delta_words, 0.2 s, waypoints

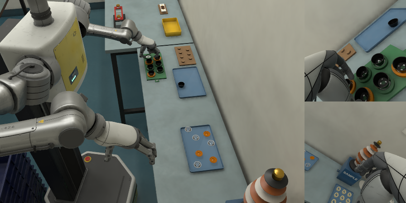R -84 679 466, 5 100 0, 100 -5 2, 104, tips 9 -10 133, 25 112 135, 7 113 135, -11 113 131. L -46 1069 1431, 4 100 1, -100 4 -3, 29, tips 15 -19 122, 16 -82 124, 7 -47 80, -11 -43 71. Base. Camera 1920, -2 71 70, 100 3 0

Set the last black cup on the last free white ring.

R right 0 L right 24 up 22 near 28 cw 8 close 1t499501500i500499500m500500500r500500500 B500500500
